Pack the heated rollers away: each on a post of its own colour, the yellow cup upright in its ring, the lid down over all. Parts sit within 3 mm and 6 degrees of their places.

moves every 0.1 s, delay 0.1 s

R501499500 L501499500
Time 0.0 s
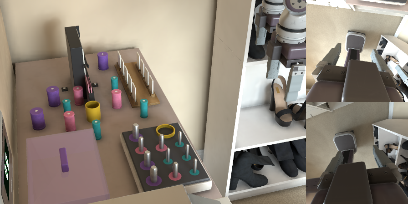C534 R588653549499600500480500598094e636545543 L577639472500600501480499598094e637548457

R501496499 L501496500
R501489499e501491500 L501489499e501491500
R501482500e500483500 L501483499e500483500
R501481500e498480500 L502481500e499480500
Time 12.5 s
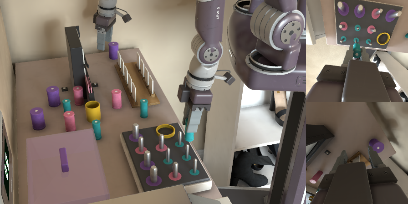C534 R451687632486599504527500596066e513588615 L524674478486599497478500597025e541548483

R514508533500507500500 L498514499
R511516526500506499500 L499519499
R506521514 L500523499
R502523504501501500500 L501524500
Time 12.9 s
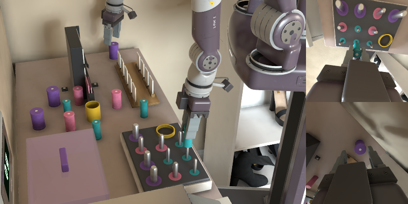C534 R457690646487599504538501593066e515591623 L523680477486599496477500597025e536554481

R501519500 L501520500
R501513499 L501515500
R501506500 L501508500
R502503500 L501503500
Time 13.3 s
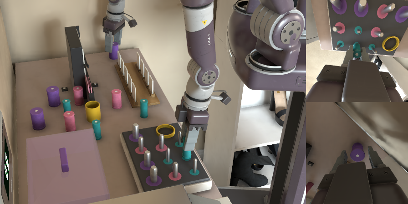C534 R457699647488599505539500592066e514597624 L523690477487599497478500597025e529563478

L501500500
hold
R500499499
R500499499500500500460 L501500500500500500516
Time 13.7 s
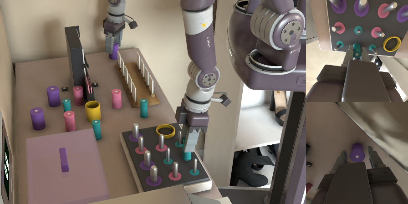C534 R458700647488599505539500592066e514598624 L523690477486599497477500597025e529564478

R501499500500500500460
R501499500500500500460
R501499500500500500490
R501498500500500500490 L501498500
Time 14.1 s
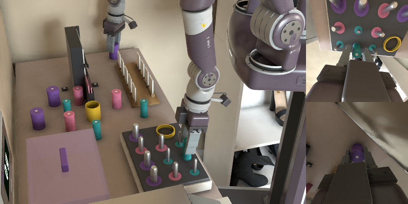C534 R457700647488599505539500592040e514598624 L523691477487599497478500597041e529564478

R501493500500500501490 L501494500
R501486499 L501488500
R501474498500500500500 L502477499500499500500
R502463496 L504469497500496500500
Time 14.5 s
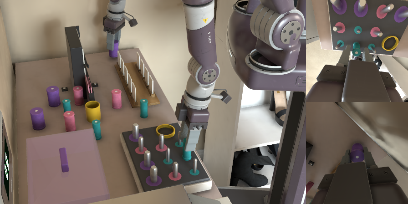C534 R457696647487599505539500592040e514596624 L523687477487599496477500597041e530561479

R504458487500497500500 L509470493500490499500
R505459476500495500500 L514475489501485498500
R507469463500493499500 L515480487502483497500
R509482454500491499500 L516484487502483495500
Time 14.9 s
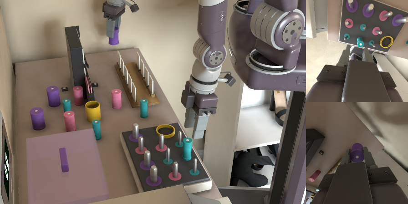C534 R459679640486599505534500594040e517581619 L527674474489599495461500592041e541549481

R510491449499490499500 L516486488503485493500
R511496447499489500500 L516488489503488493500e517493499
R511498447499488500500 L512493491503492495500e513498498
R511498447499488499500 L509499494502495497500e506502496
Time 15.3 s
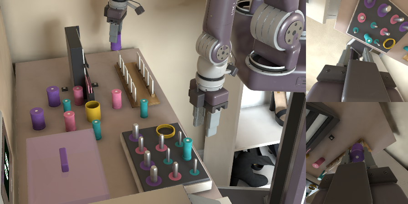C534 R463676617486599503519500598040e520572608 L533669469498600498443500582041e549544480

R511498446499487499500 L505502497501497499500e500503496
R511499446500487500500 L502502499e498503497
R511499446500487500500 L501501500e498502499
R512499446499486500500 L501500500e499501499
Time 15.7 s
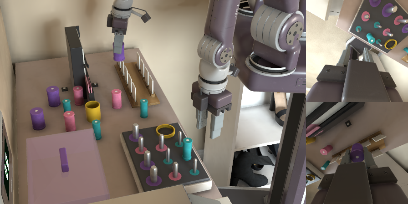C534 R468675594486599501500499600040e523568595 L535670468500600500440500580041e550545479

R512499446499486500500 Le499501500
R511498446499486500500
R511498446499486500500
R511498447499486500500
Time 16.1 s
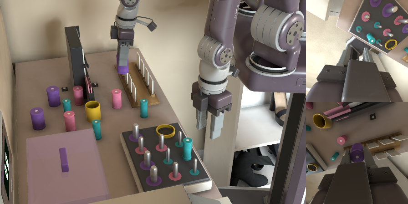C534 R473675570486599498479499598040e525566583 L535670468500600500440500580041e550545479

R511499447499486499500
R511499446499486499500
R511499446499486500500
R511499447499487500500
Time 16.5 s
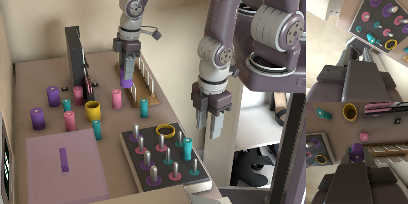C534 R477675546488599495459500591040e528567571 L535670468500600500440500580041e550545479

R511498447499487500500
R511498447499487500500
R511498447499488500500
R511499449499489500500
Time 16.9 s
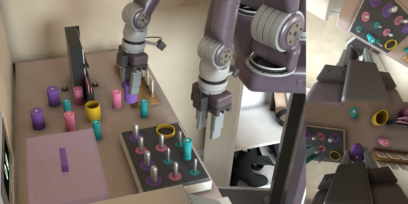C534 R482674523489599493443500582040e531570559 L535670468500600500440500580041e550545479

R510499453499490500500
R509499459499492500500
R507499469499494500500
R505499479499496501500
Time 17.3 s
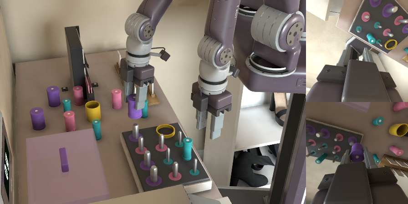C534 R486674504490599491432500574040e533576548 L535670468500600500440500580041e550545479

R503499489499497501500
R502499495
hold
hold
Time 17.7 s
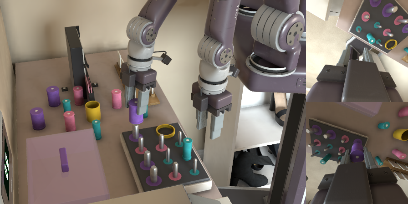C534 R487674499490599490430500571040e534578545 L535670468500600500440500580041e550545479

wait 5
R501499503 L501499502
hold
hold
hold
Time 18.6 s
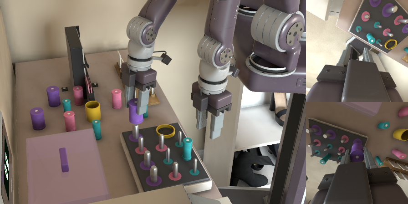C534 R487674499490599490430500571040e534578546 L535670468500600500440500580041e550545479

R500503501
R499508501
R499514501
R500518501
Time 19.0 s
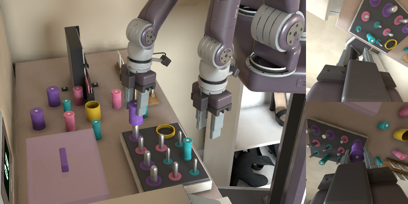C534 R487676499490599490430500571040e533580545 L535670468500600500440500580041e550545479

R501521501
R501523502
R501519502
R501514502
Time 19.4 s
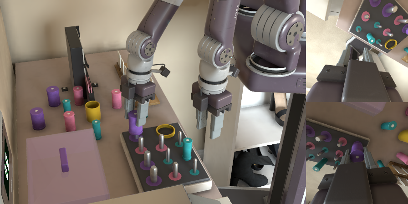C534 R486685499490599490430501571040e531586544 L535670468500600500440500580041e550545479

R501508502
R501503503500500500516
hold
R501499502
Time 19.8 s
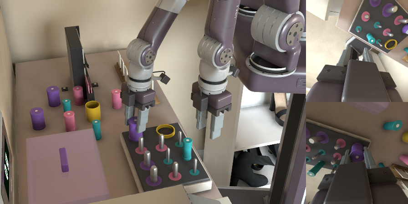C534 R486690499490599490430500571048e531589543 L535670468500600500440500580041e550545479

hold
R501498500
R501494500
R501488501
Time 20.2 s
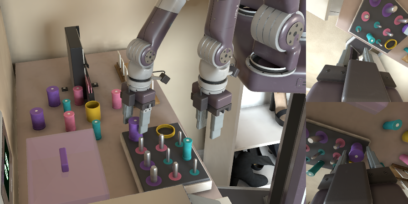C534 R486690500490599490430500571056e531589543 L535670468500600500440500580041e550545479

R501480502
R503474506 L501499501500500500531
R511473518501501499500 L499499503500502500500
R519476530502503498500 L496500505500504500500
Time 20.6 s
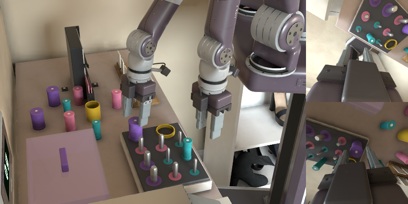C534 R487682500490599490430500571056e532583545 L535670468500600500440500580055e550545479

R524477539502503498500 L490501510499508500500
R526479544502504498500 L485502514499512501500
R527481546502504498500 L480503518500515501500
R528482545502504498500 L477504520500517501500
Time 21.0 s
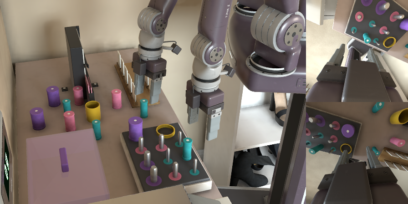C534 R496672516492599492433500575056e538567554 L531671472500600499450501587072e546546482

R528482546502505498500 L474505522500518502500
R528482546503506497500 L473505523500518502500
R529483547503507497500e519474525 L471505525500519502500
R529484547502508497500e519475526 L469505527500519502500e484509518
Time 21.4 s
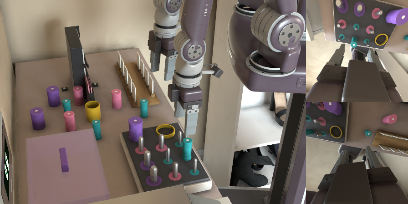C534 R507664536494600495439500579056e546554566 L519673481498600499475500597072e538549487

R529484547502508497500 L467505529500518503500
R529484547502509497500 L465506531500518503500
R528484546502510497500 L462506532501518503500
R527485545502511497500 L461507533501517502500
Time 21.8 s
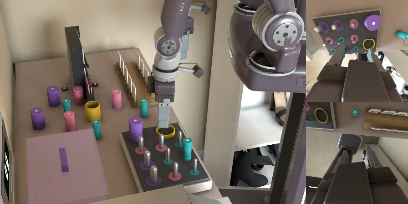C534 R519657556496600497449501586056e556544578 L504676493496600499503501600072e531553496

R526486541502512498500e522484520 L460507534501516502500e490509511
R523489535502512498500 L460507534501515503500
R517494526502510498500 L460508533501514503500
R511499517502507498500 L459508533502513503500
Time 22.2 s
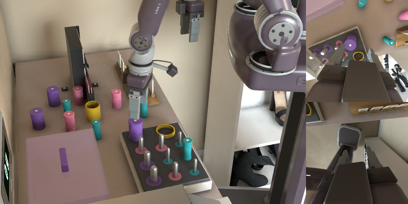C534 R530652574499600499465501594056e567537588 L486680507493600501527501596072e523560504

R506502509e502500501 L459507534502513503500e479519517
R502503503 L460508533501512502500
R501501500500500500500 L460508533501511502500
R501500500 L461508532502510503500
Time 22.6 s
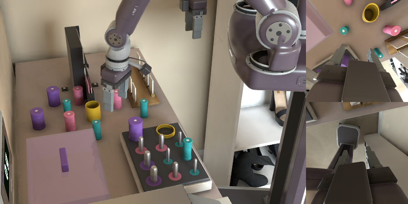C534 R532652579500600500471500596056e569537590 L468683522492600504545500589072e514570512

L466507529502509503500
L471507524502507502500
L479507517501505502500
L487507510501503502500
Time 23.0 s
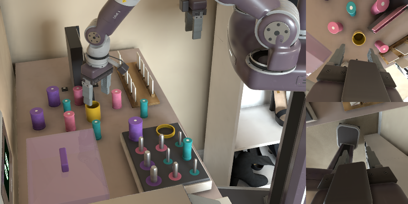C534 R532652579500600500471500596056e569537590 L453687535490599507557500582072e508582518

L494505505
L499502501
hold
L501500499
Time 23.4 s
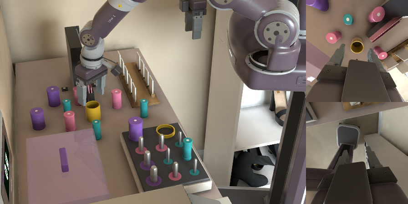C534 R532652579500600500471500596056e569537590 L449690537489599508559500581072e506586520

hold
hold
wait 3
R501499499 L501499499
R501499498
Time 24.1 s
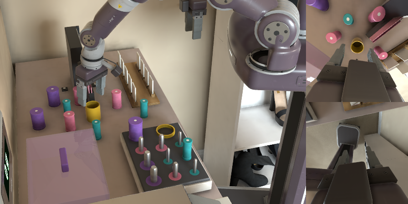C534 R532652579500600500471500596056e569537590 L449690537489599508559500581072e506586519

L501499499
hold
hold
L501508501
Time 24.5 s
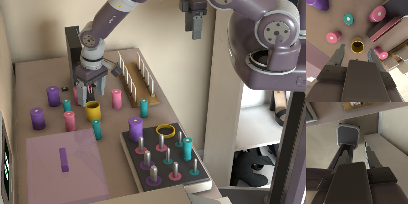C534 R532652578500600500471500596056e569537590 L449690537489599508559500581072e506586519

L502518503
R501500500 L502523502
L501522500500500500500
L501516500
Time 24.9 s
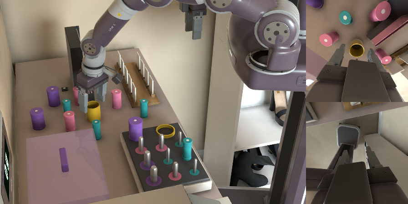C534 R532652578500600500471500596056e569537590 L450698538489599508559500581072e505592520

L501509500
hold
L501500500
L501499500500500500471
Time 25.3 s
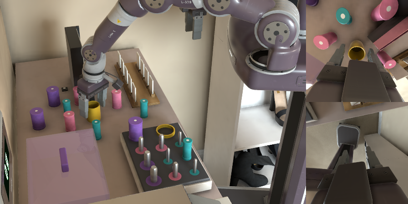C534 R532652578500600500471500596056e569537590 L450702538489599508559500581072e504596520

hold
hold
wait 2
L500495500
L501489499
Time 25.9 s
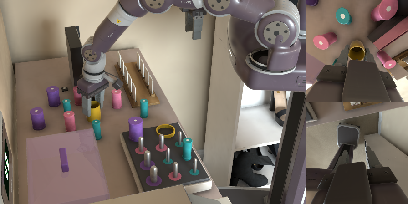C534 R532652578500600500471500596056e569537590 L450702538489599508559500581047e504596520

L507481499500499500500
Re496498499 L514475499500498500500e504488500
L528477498500496500500
L541481497500494500500
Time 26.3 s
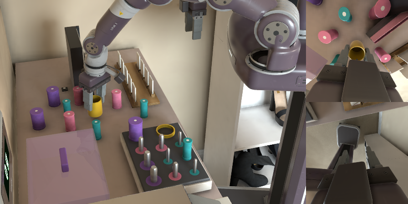C534 R532652578500600500471500596056e568536589 L452695538489599508558500581047e507589520

L548487495500493500500
L551492493500492499500
L550495487500490499500
L548496480500488499500
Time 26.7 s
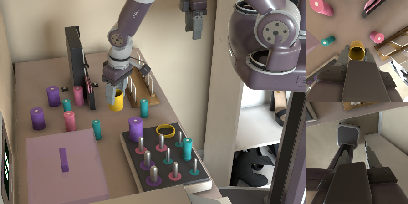C534 R533652578500600500471500596056e568536589 L472689536487599507549500587047e517575520

L545495473500486499500
L543495468500485499500
L540496466500486499500
L537496465500488499500
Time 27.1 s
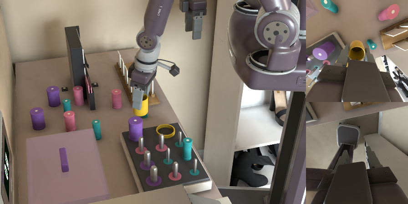C534 R532652578500600500471500596056e568536589 L491687525486599505531500595047e525566515

L532496467499489499500
L526497471499491500500
L519498476500493500500
L513498483500495500500
